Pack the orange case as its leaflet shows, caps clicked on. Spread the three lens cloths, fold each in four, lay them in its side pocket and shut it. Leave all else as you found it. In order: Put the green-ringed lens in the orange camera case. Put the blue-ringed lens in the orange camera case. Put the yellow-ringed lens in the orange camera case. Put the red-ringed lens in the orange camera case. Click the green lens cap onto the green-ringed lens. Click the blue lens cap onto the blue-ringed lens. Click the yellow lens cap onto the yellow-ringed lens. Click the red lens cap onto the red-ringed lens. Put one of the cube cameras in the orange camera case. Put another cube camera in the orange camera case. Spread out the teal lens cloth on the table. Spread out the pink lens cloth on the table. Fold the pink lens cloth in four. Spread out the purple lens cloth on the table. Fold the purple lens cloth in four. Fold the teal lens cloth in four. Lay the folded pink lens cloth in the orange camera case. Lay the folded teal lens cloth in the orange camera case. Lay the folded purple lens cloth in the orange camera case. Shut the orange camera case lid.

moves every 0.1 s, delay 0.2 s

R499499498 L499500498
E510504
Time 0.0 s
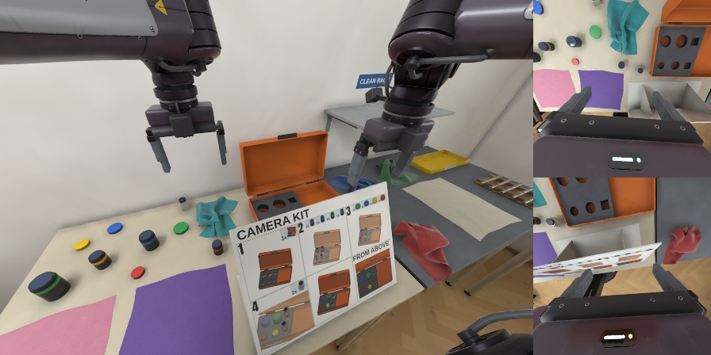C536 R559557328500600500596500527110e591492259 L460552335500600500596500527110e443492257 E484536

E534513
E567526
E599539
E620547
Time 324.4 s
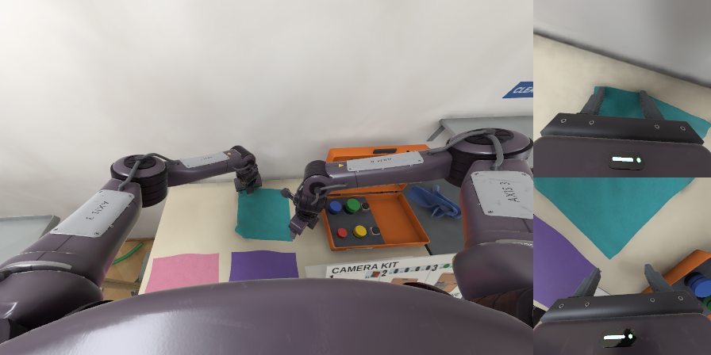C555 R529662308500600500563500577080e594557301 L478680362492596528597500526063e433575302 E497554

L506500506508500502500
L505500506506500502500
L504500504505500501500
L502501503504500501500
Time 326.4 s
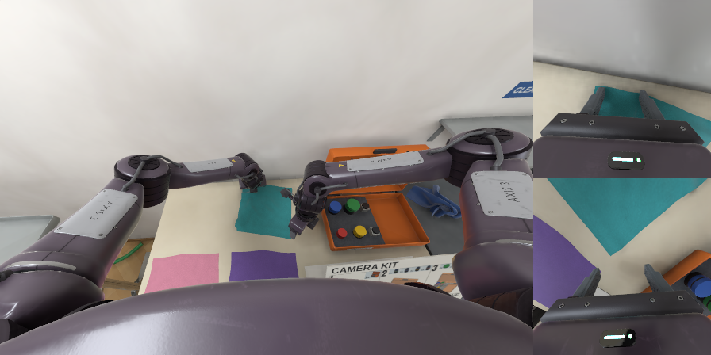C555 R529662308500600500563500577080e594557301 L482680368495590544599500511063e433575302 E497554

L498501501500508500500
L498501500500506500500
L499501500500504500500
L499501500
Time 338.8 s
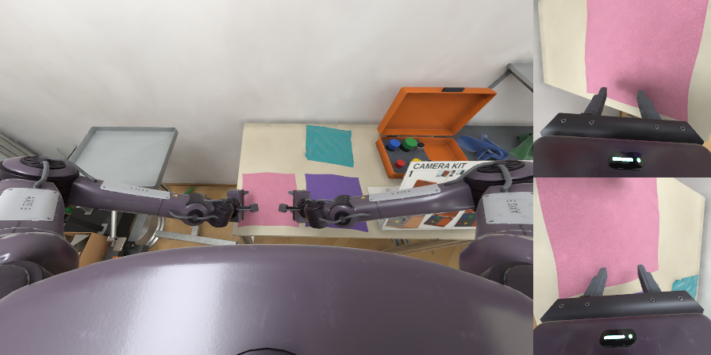C560 R524672321476581554501444583055e608573284 L478672322525580554499556417055e393572287 E500560

hold
hold
L500500499
R500501499 L500501500
R499501500 L500502500
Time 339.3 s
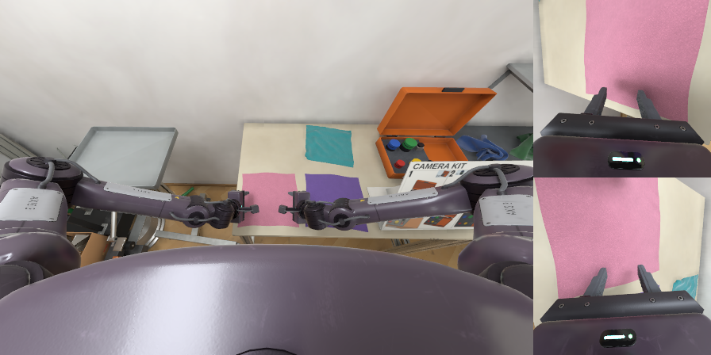C560 R523672321476580555501444583055e607573283 L478672322525580554499556417055e393573287 E500560

R499501500 L501502501
R499501501
R500502501 L501501500
L501501500
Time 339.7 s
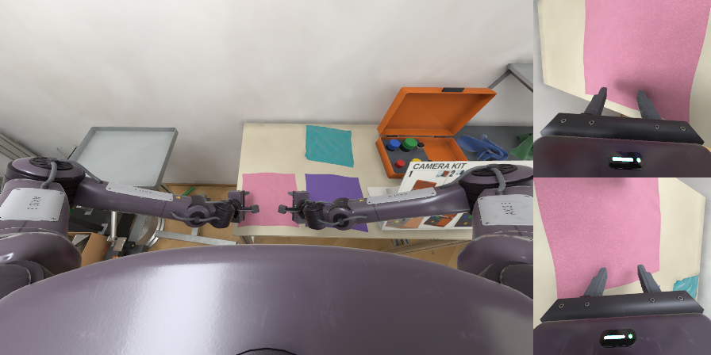C560 R523673322476580555501444583055e607573284 L478673322525580554499556417055e394573288 E500560

R500502500 L500502500
R499502500
R500502498 L500502498
R500502496 L500502496
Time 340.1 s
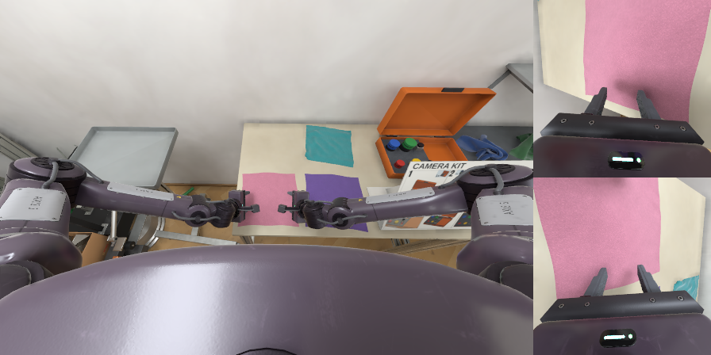C560 R523674322476580555501444583055e607574284 L479674323525580554499556417054e394573288 E500560

R500503492 L500503493
R499504488 L500504489
R499505486 L500505486
R500506483 L500506484
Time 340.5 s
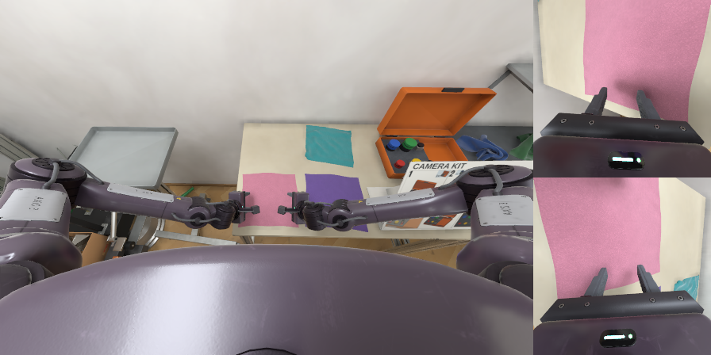C560 R523674320476580555501444583054e607574284 L479674321526580554499557418053e394574288 E500560

R500508481 L500508482
R500509481 L500510482
R500511482 L499511482
R501511484 L498512483
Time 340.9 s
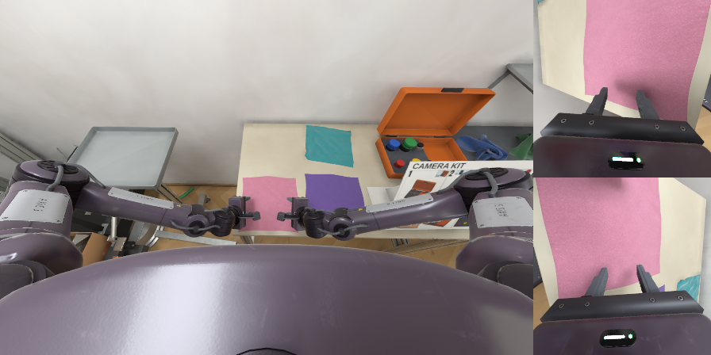C560 R522674315476580555502443582052e606576283 L480674316526579555500557418051e394575288 E500560

R502511484 L498512485
R502512486 L497512487
R503511489499499499500 L497512489
R503511491 L497512491
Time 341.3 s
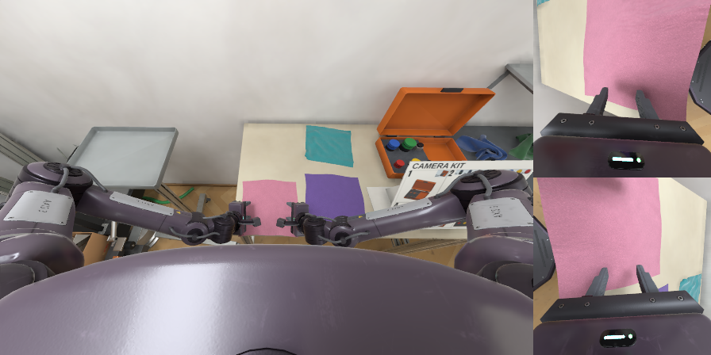C560 R521674311476579556502443582050e606577283 L480674312526579555500557418050e395576288 E500560

hold
hold
hold
R503508494 L497509494
R503506494e502505494 L496507493e498506495
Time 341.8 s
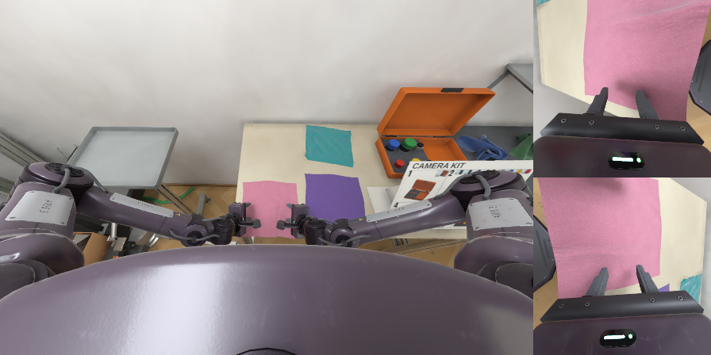C560 R521674310475579556502443582051e606577283 L480674311526579555500557418050e395577288 E500560

R504506494e503507492 L496507493e496507492
R504506492e503506493 L496507492e497507492
R504506491e502506493 L496507491e498507493
R504506491e502506493 L495507490e498506493
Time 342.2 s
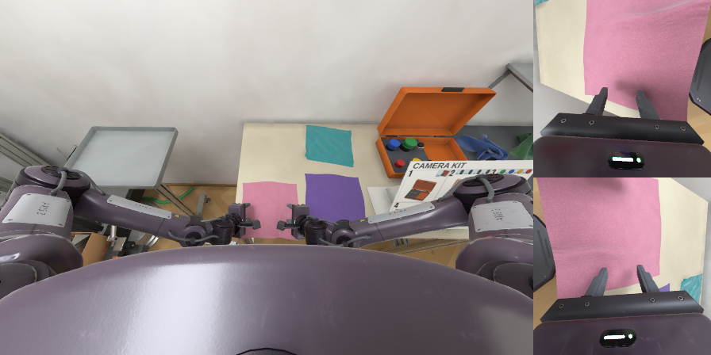C560 R522673308475580555502443582053e608578280 L480673309526580555500557418052e393578285 E500560

R504506490e502506493 L495507490e498506493
R504506491e501506493 L496507491e499506493
R503506493e501506493 L496507493e499506493
R503505495e502505493 L497506494e498506493
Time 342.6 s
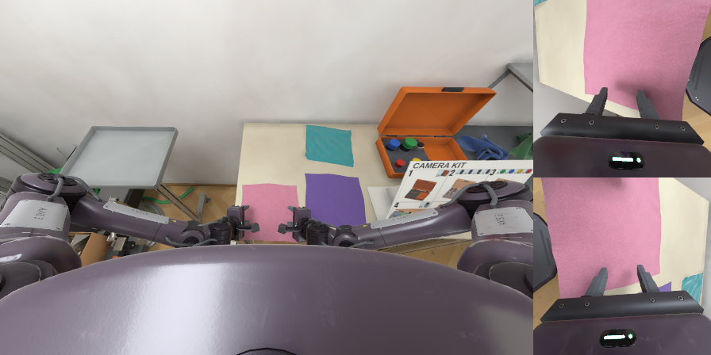C560 R522673305475580555502443582053e609579277 L479673307526580555500557418052e391579282 E500560

R502500496e504503491 L497501495e497504493
R502495497 L498496497500500501500e495501493
R501495498 L499495499
R500497500
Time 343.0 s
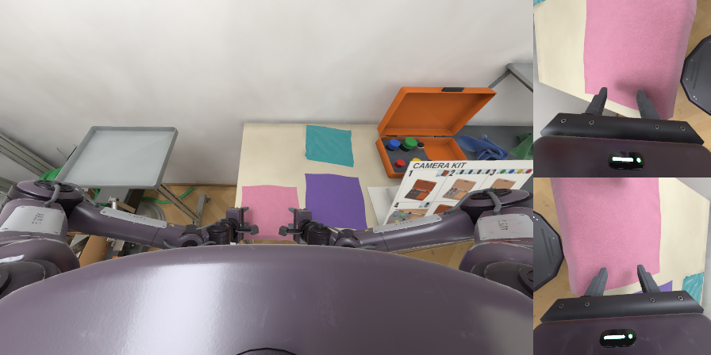C560 R523673304476580555501444583055e611580273 L478673305525580554499556417055e389580278 E500560

hold
hold
hold
hold
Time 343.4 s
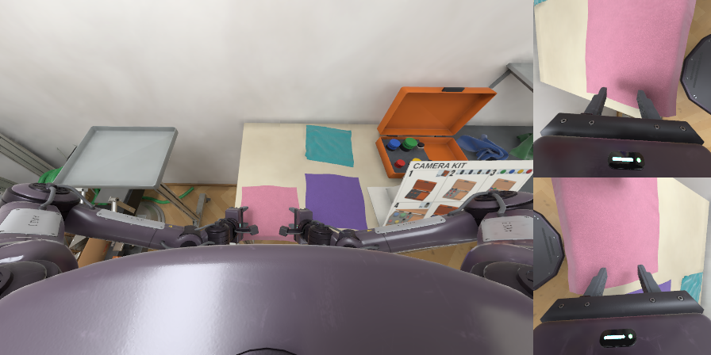C560 R523672304476580555501444583055e611580273 L478672305525580554499556417055e389580278 E500560

hold
L500501499
R500501499
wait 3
R500499497501500500500 L500499497501500500500
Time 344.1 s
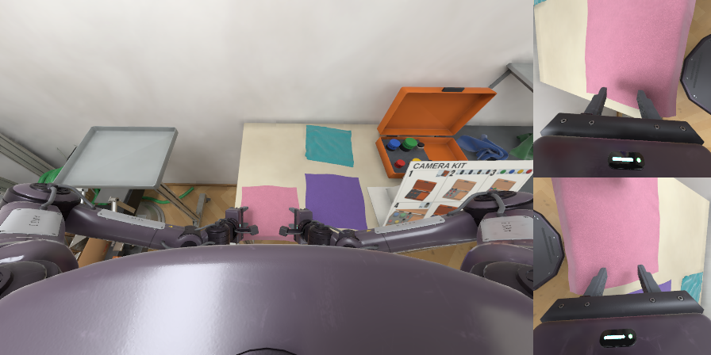C560 R523672304476580555501444583055e611580273 L478672305525580554499556417055e389580278 E500560

R500499494503500500500 L500499494503500500500e500506495
R500498490505500500500e497510495 L499498490505500500500e501511491
R500497486507500500500e496517489 L499497486507500500500e504515490
R500495481510500500500e492523486 L499495481509500499500e508522489
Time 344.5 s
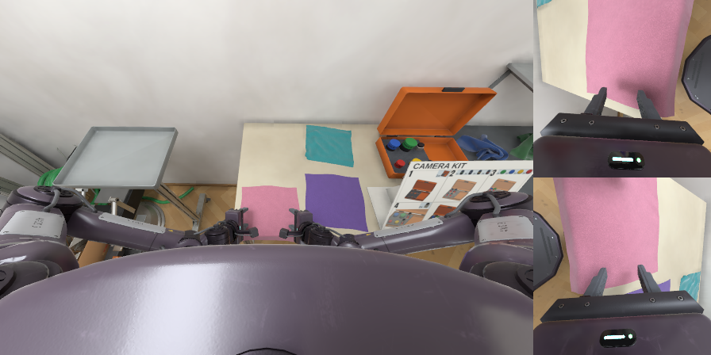C560 R523672302476578558501441580055e610582272 L478672303525578557499560420055e390583276 E500560

R501494478512500500500e489528482 L498494477512500500500e512528484
R502494476513501500500e488531474 L497494474514500500500e512532474
R502495474514501500500e489530466 L497495473515500500500e510532465
R503497474515501500500e489526463 L496497474515499500500e509528460
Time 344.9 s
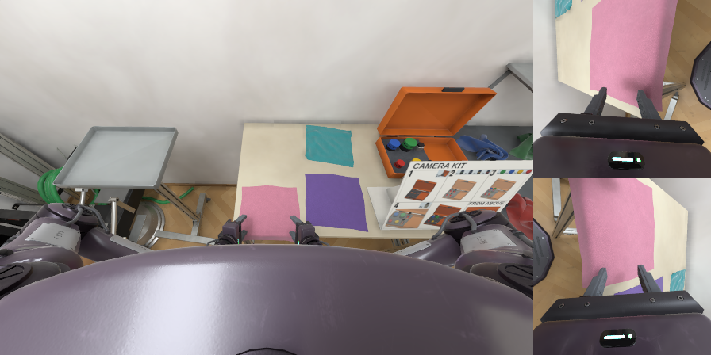C560 R523669293476568570501428570055e606594264 L477669293526567569499572430055e394594268 E500560

R504500474516501500500e491521458 L496500474515499500500e506522454
R504503475515500500500e494517450 L495503475515500500500e503517447
R504506476514500499500e494512448 L495506476514500500500e503512447
R504511481512500499500e490509459 L496511481512500500500e508509458
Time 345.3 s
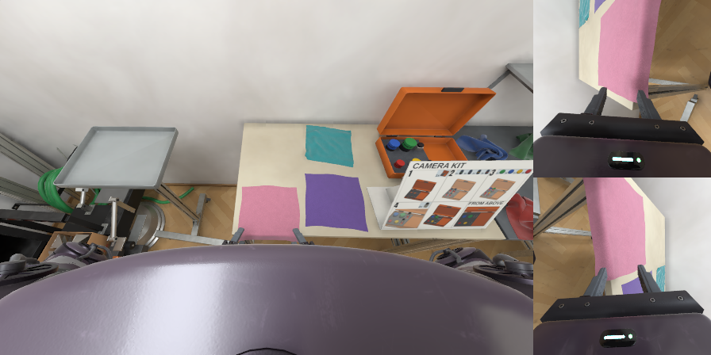C560 R525669282476550583501414552055e603603245 L476669283526550583499586448055e396604248 E500560

R502515487510500500500e487508471 L498515487510500500500e512508470
R501517495507500500500e488508479 L499517495506500500500e511507479
R500517499503500500500e490506485 L499517500503500500500e509506485
R500513501501500500500e493503490 L500513501502500499500e507504490
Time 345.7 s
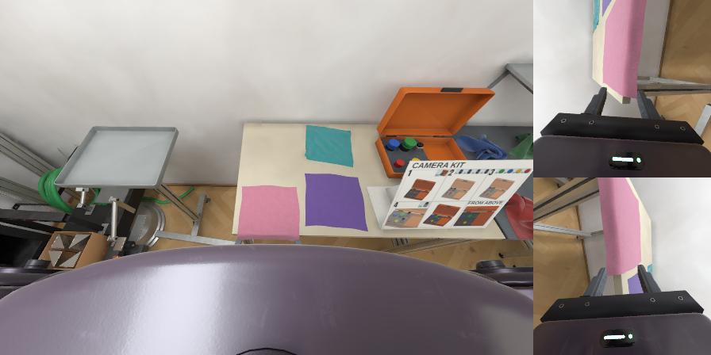C560 R526675277477536590501407538055e598607231 L474675277526537589499592462055e400608234 E500560

R500508501501500500500e495502493 L500508500e505502493
R500504500e498501496 L500504500e502501496
hold
hold
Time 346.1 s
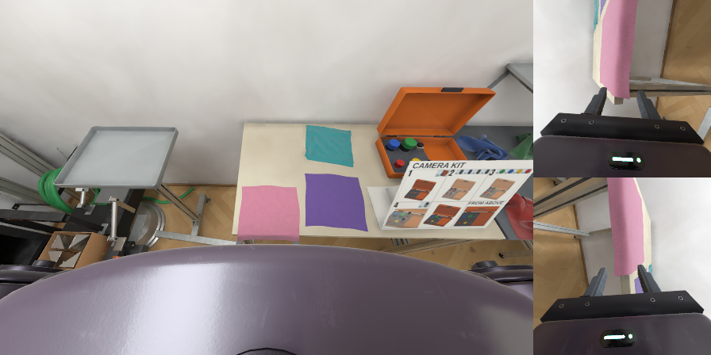C560 R526679277477535591500407536055e596608228 L474680278526535590500593464055e402609230 E500560

hold
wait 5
R501501501500500500531 L499500501501500500531
R501502502e501499496 L498502502e500499495
R503504504e501498494 L497504503e499498494
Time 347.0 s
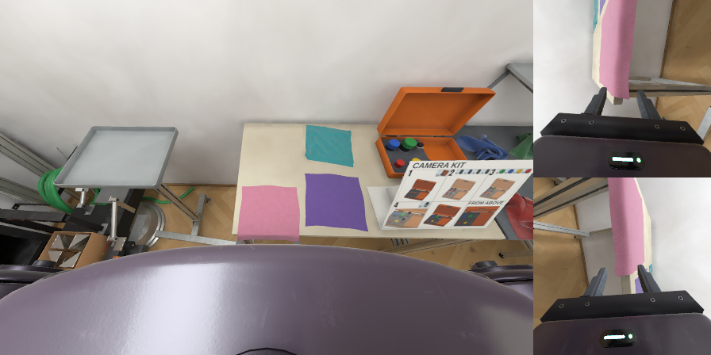C560 R526680277477535591500407536055e596608228 L474680278526535590500593464055e402609230 E500560

R504506505e501499496 L495505504e499498496
R504506507e501499498 L495506507500500501500e499499498
R504505509e501499499 L496506509e499499498
R502503511e502499500 L498503511e499499499
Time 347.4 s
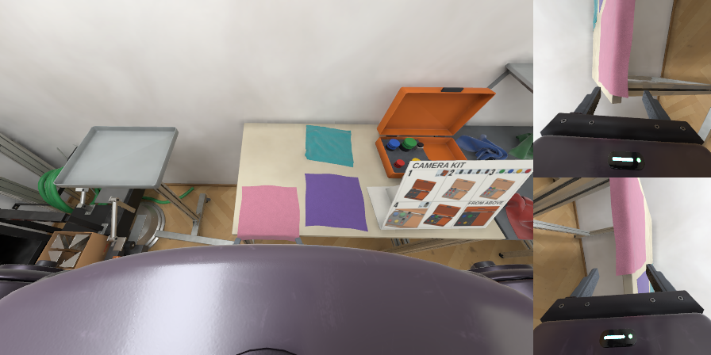C560 R528682280477535591501407536086e596608226 L472682280526535590499593464086e402609228 E500560

R500500513e502499500 L500500512e498499500
R498498513e502498498 L502498513e498499498
R497497513e501498497 L502497514e498498497
R497496514e501499500 L502496514e499499500
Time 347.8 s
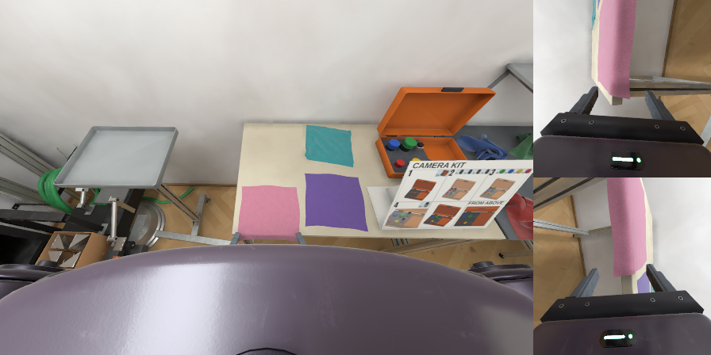C560 R528682285477535591500407536086e597607225 L472682285526535590499593464086e401608228 E500560

R497496514 L503496513
R498497512 L503497512
R499498510 L502497510
R499498507 L501498506
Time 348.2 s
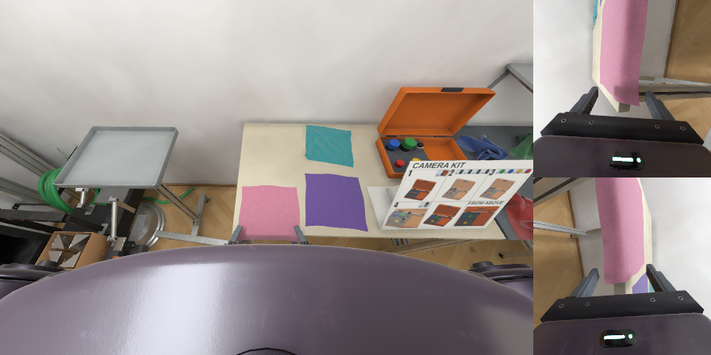C560 R527681291477535591500407536086e597607226 L473681292526535590499593464086e401608229 E500560

R499498504 L501499503
L500499501
L500499500
R500500499
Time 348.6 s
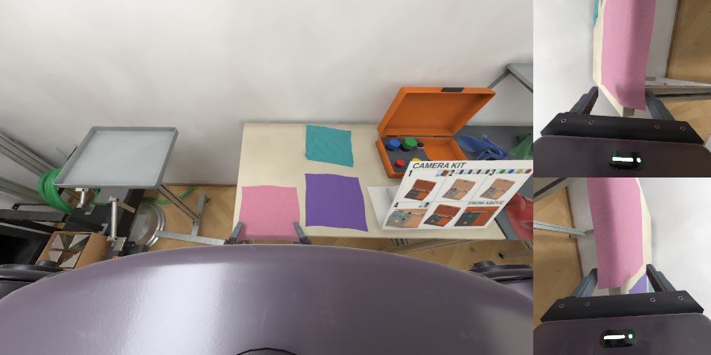C560 R527681293477535591500407536086e597607227 L474681294526535590499593464086e401608229 E500560

hold
R500500499500500501493 L500500499500500500494
R500499498 L500500498500500499500
R500499496500500500486 L500499497500500499487
R500499495 L500499496
R500499495500500500488 L500499495500500500480
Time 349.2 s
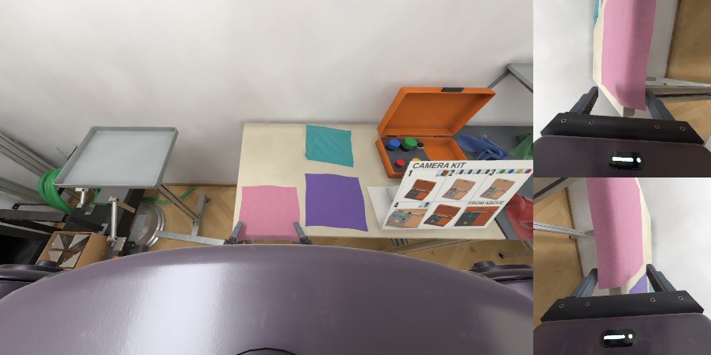C560 R527681293476535591501407536085e597607227 L474681293526535590500593464086e401608229 E500560

R500499494 L500499493
R500499492500500500493 L500499492500500500494
R500499492 L501499493
R500499494501500500493 L501498494500500500493
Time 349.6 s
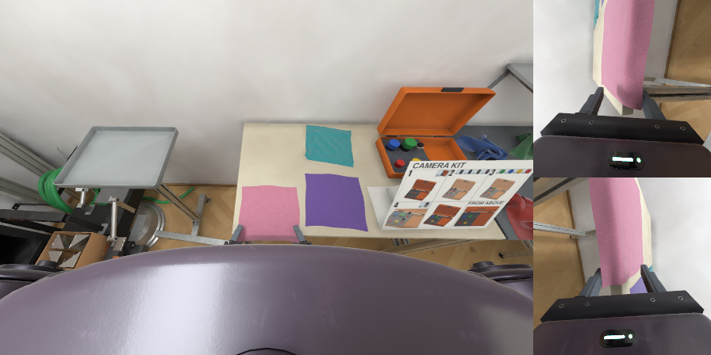C560 R527680291476535591501407537060e597607226 L474680291526535590500593464060e401608228 E500560

R500498495 L500498494
R500498494500500500493 L499498495501500500492
R500498495 L499498496
R500498496500500500492 L500499496500500500492
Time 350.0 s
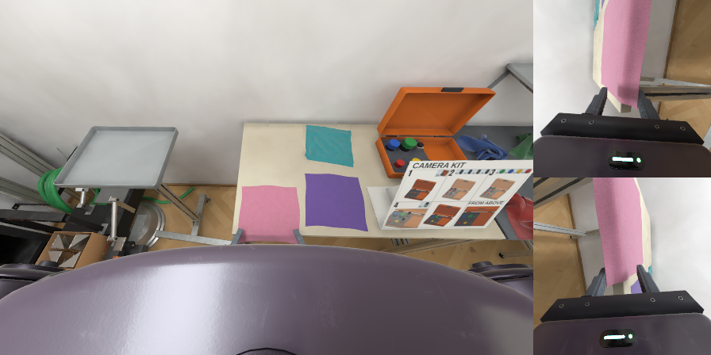C560 R527680288476535591501407536046e597607225 L474680289526535590500593464046e401607227 E500560

R500499496 L500499497
R500499497500500500492 L500499497500500500492
R499499498 L500499498
R500499498500500500492 L500499498500500500492
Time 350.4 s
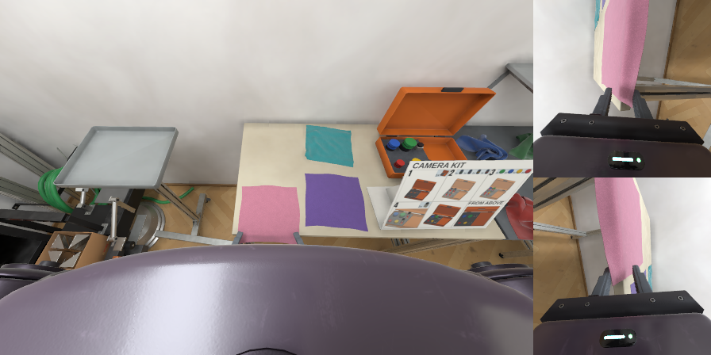C560 R527679286476535591501407536031e598606224 L474679287526535590500593464030e400607226 E500560

R500499498 L500498498
R500499498
hold
hold
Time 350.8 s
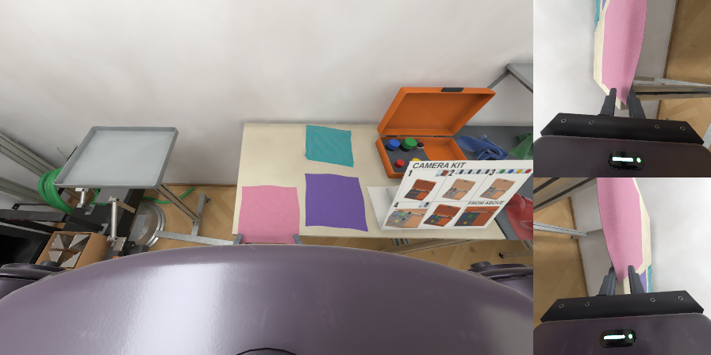C560 R526679286476535591501407536021e598606224 L474679286526535590500593464021e400607226 E500560

R500499500500500500492 L500500499500500500493
R500500500
R500500499500500500495 L500500499500500500495
R500500499
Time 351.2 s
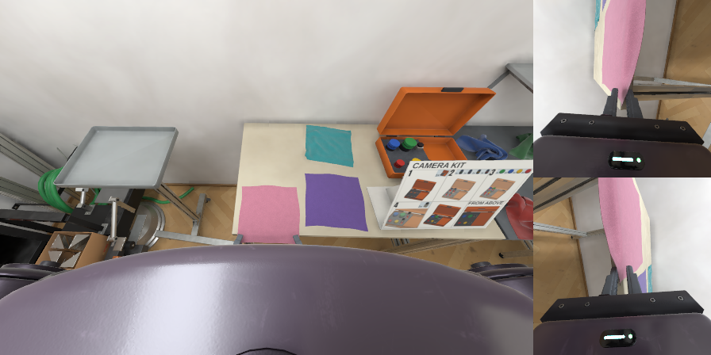C560 R526679286476535591501407536013e598606224 L474679286526535590500593464014e400607226 E500560

R500501499500500500494 L500501499500500500493
R500501498
R500501498 L500501499
hold
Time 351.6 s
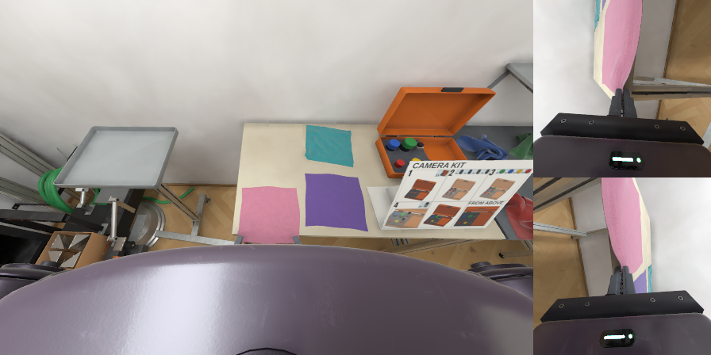C560 R526679285476535591501407536002e597606223 L474679286526535590500593464002e400607226 E500560

R500501499 L500500499
hold
hold
hold
hold
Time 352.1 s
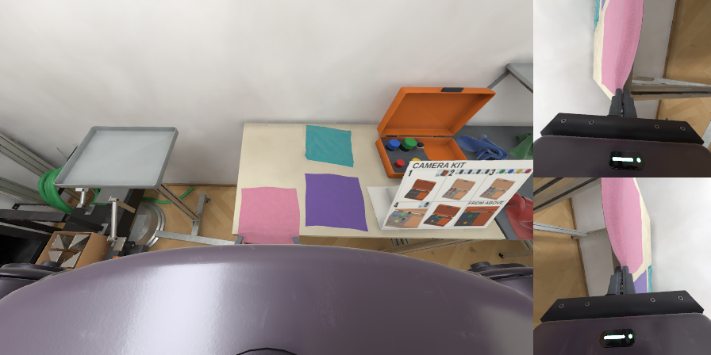C560 R526679285476535591501407536002e597606223 L474679286526535590500593464002e401607226 E500560

hold
hold
L500499500
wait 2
L500500500
R500500500
R500499500499500500500 L500499500499500500500
R500499501498500500500 L500499501498500500500
R500498502497500500500 L500498502497500500500
R500497502495500500500 L500497502495500500500
R500496503493500500500 L500495503493500500500
